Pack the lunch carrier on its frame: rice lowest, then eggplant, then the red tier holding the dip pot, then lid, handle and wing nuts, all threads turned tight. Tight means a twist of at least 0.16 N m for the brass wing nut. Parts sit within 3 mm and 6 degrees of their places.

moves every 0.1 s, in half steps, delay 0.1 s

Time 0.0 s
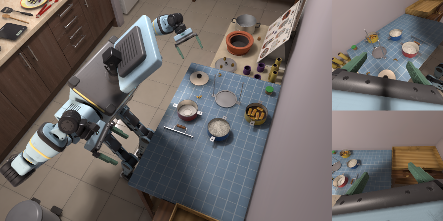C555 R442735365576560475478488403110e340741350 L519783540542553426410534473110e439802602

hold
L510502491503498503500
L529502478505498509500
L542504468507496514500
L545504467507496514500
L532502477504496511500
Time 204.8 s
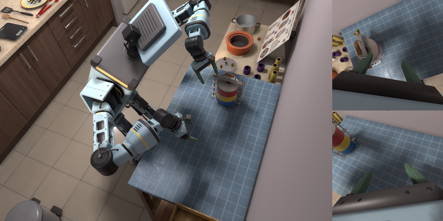C555 R513797418561578511518500402092e418764367 L538778487536590477418520447080e531729575

done
